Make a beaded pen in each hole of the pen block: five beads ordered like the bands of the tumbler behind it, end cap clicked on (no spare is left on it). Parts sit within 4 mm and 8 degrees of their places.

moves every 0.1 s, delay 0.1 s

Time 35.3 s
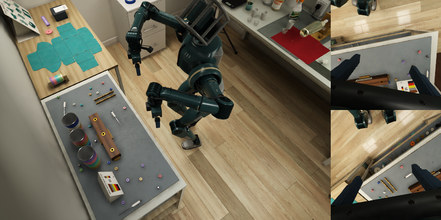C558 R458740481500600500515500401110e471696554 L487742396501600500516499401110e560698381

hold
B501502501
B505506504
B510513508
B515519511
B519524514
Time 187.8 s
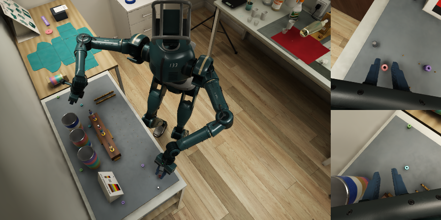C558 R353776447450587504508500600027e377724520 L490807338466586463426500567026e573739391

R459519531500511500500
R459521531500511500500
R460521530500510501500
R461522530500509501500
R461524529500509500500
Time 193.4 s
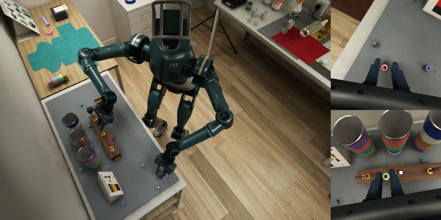C558 R409771394462587468435499576017e390715478 L490807338466586463426500567026e573739391

R533509465499491500500
R523511475499494500500
R513511486500496500500
R505507494
hold
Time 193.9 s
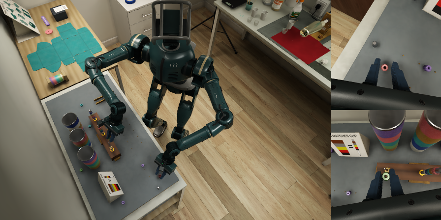C558 R422776380467587463425499567017e401719463 L490807338466586463426500567026e573739391

hold
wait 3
R499499500
hold
hold
hold
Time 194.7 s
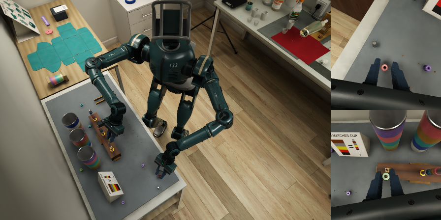C558 R421776380467587463426500567017e401719463 L490807338466586463426500567026e573739391

R496500497
R493500493
R494502492
R496502493
R498504496
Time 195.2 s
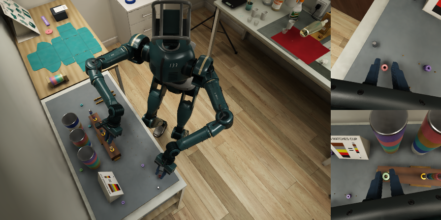C558 R419777377467587463426499567017e402720462 L490807338466586463426500567026e573739391

R499508499
R500513500
R500516500
R500521500
R500526500
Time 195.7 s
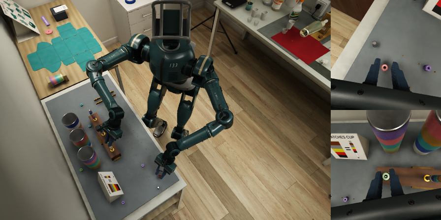C558 R419784377467587464426499567017e401723461 L490807338466586463426500567026e573739391

R500525500
R500522500e501508498
R500513500e501503499
R500505500500500500510
R500501500500500500509
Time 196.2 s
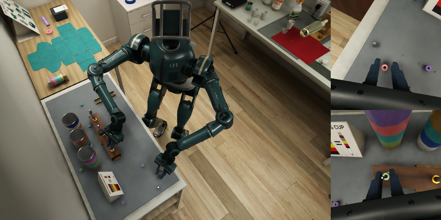C558 R419794377467587463426500567018e402727460 L490807338466586463426500567026e573739391

hold
hold
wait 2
R504494508
R508487518500501500500
R509480534500506500500
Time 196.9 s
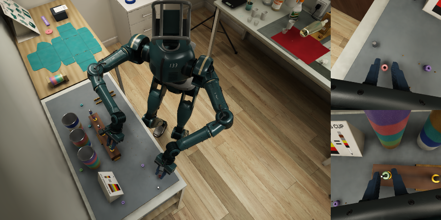C558 R420792379467587463426500567026e400725462 L490807338466586463426500567026e573739391

R506475548500511500500
R498475556500515500500
R489479559500517500500e480483530
R479484558500519500500e479487534
R470489557501520500500e478492539
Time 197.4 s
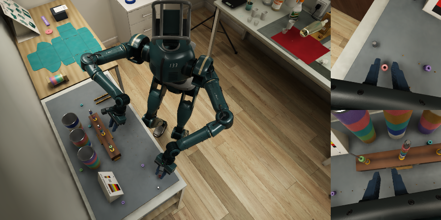C558 R420781404460586470441500581026e392718473 L490807338466586463426500567026e573739391

R463494554501521500500
R458498550501522500500
R454502546501522500500
R451506543501522500500
R450509540500522500500e489510543
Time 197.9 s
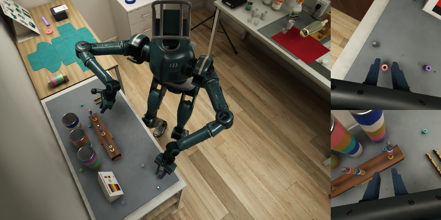C558 R397778435451587490481500598026e379719502 L490807338466586463426500567026e573739391

R449512538500522500500e492511541
R450515536500521500500e495513536
R450519534500520500500
R451524531500519500500
R453529528501518500500
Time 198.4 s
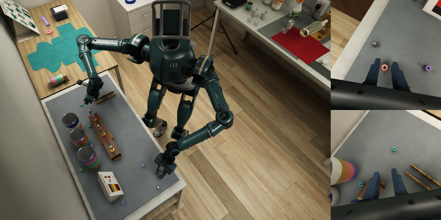C558 R370787455452587510521501598026e377727522 L490807338466586463426500567026e573739391

R459536524500516501500
R468540518500513501500
R481534510500509500500
R493523503500505500500e499503493
R499511501e500500495
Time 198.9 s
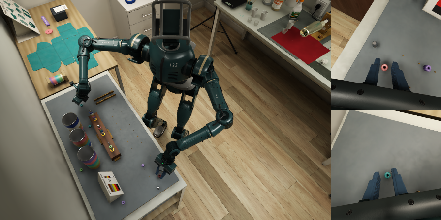C558 R353804465456587522544500590026e376732524 L490807338466586463426500567026e573739391

Re500500498
hold
hold
hold
hold
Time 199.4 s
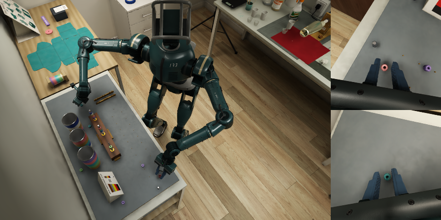C558 R353807465456587522545500589026e376732523 L490807338466586463426500567026e573739391

hold
R501500499
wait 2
R500500500500501500500
hold
R499504500
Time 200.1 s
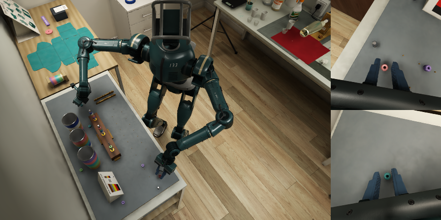C558 R353807465456587523546500589026e376732522 L490807338466586463426500567026e573739391

R499510500
R500514501
R500515500
R500512500500500501500
R500507500
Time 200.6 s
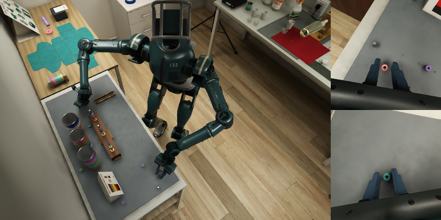C558 R353813465456587523546500589026e376733521 L490807338466586463426500567026e573739391

R500503500
hold
hold
R500500500500500500474
hold
hold
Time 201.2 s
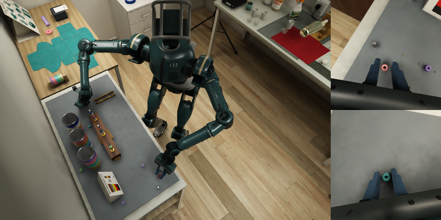C558 R353814465455586523546500589017e376734520 L490807338466586463426500567026e573739391

hold
hold
hold
R504491500
R510481498500498500500
R523471494500493500500
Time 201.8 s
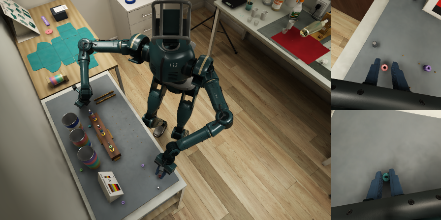C558 R355810465455586522545500589016e376733521 L490807338466586463426500567026e573739391

R535464490500489500500e501488504
R542463485500486500500
R545467481501484499500
R546470476501482499500
R546472472500481500500
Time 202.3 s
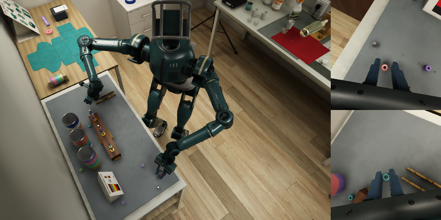C558 R375793457451587511522500598016e376728520 L490807338466586463426500567026e573739391

R545475468500480500500e504483467
R542479464500479500500e507481463
R539482459500478499500e510483461
R538484455500478499500
R535487451500479500500
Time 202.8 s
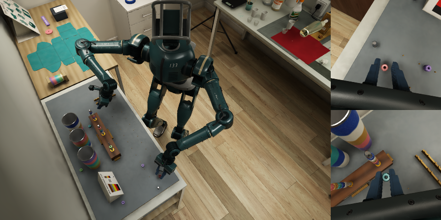C558 R398781437451587491482500598016e379720502 L490807338466586463426500567026e573739391

R533490449500479500500
R530491447500479499500
R527493445499480499500e519494466
R525495443499481500500
R522496443499482500500
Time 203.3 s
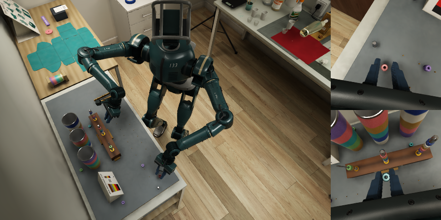C558 R416775404459587472443500582016e391715476 L490807338466586463426500567026e573739391

R518499444499484500500
R512501448499486500500
R505502461499491500500
R498503476499495500500
R496502489
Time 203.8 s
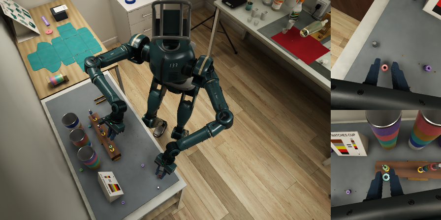C558 R422776381466587463426500567016e400718463 L490807338466586463426500567026e573739391

hold
hold
R499500501500500500500
R499500500
R496501496 L500503500
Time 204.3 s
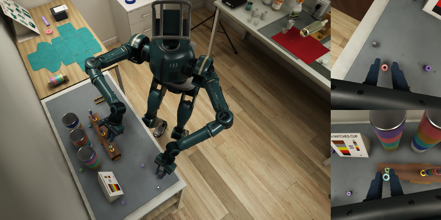C558 R421776380467587463426500567016e400719463 L490807338466586463426500567026e573739391

R493502492 L500506501
R492503492 L500507501
R494503494 L500507501
R497505497 L500507501
R499508499 L500506500
